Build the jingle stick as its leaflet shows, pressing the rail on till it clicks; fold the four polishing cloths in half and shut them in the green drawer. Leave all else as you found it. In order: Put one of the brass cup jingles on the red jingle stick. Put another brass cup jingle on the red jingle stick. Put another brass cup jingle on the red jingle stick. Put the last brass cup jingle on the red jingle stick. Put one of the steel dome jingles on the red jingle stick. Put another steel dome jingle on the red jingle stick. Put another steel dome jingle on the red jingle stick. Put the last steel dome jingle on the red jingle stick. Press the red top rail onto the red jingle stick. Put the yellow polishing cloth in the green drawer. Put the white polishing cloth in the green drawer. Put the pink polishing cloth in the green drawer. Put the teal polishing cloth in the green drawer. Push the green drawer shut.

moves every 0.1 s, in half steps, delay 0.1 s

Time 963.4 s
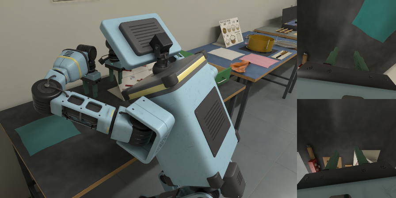C530 R456637530499600501416499554048e514597577 L431637490500600500416499554048e413596414

B509528508
B508526508
B508524507
B508522506
B507521506
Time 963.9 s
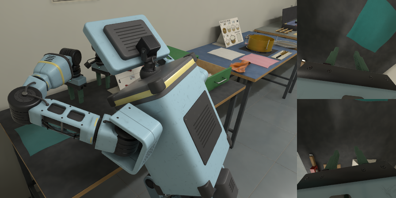C530 R442637517499600501415499552048e499597566 L418637477500600500414499552048e402596401

B506519505
B505516505
B504514504
B504512503
B503510503
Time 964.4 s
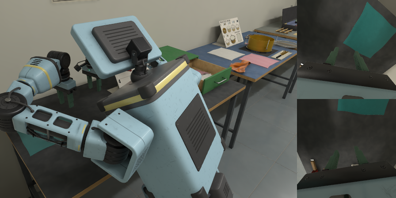C530 R434637510499600501414499551048e491597560 L410637469500600500414500550048e397596394

B502507502
B502505501
hold
hold
hold
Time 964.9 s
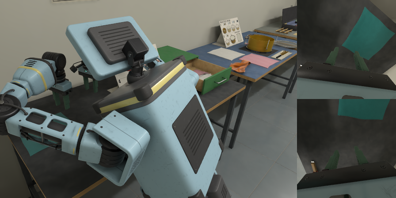C530 R431637507499600501413499550048e488597558 L407637465500600500413500550048e395596391

hold
hold
hold
R492506499500502500497 L490506499500502500497
R484514496500504500500 L480514499500504500500
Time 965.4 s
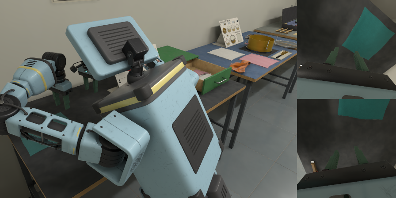C530 R431637507499600501414499551047e487597557 L407637466499600500414499550047e394596390

R473526492500506500500 L466526500500506500500
R463534489500508500500 L454534498500508500500
R455542488500510500500 L442540496500510500500
R449546485500512500500 L436546498500512500500
R448546485500512500500 L434548497500512500500
